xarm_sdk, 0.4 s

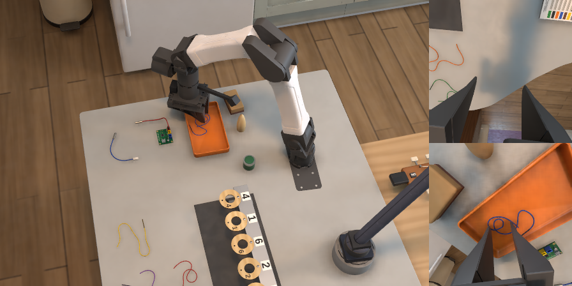R 305 -464 27, 1 1 -100, 38 92 1, 32. L 396 296 108, 0 -1 -100, 4 100 -1, 75. Camera 436 586 1438, -9 -56 -83, -99 15 0
right.set_servo_cartesian([304.9, -464.5, 26.6, 179.5, 0.1, 157.5])
right.set_gripper_position(363)
left.set_servo_cartesian([396.1, 295.6, 108.4, -179.5, 0.0, 177.7])
left.set_gripper_position(850)

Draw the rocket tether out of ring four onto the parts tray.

right.set_servo_cartesian([306.9, -465.5, 81.6, 179.4, -0.4, 157.1])
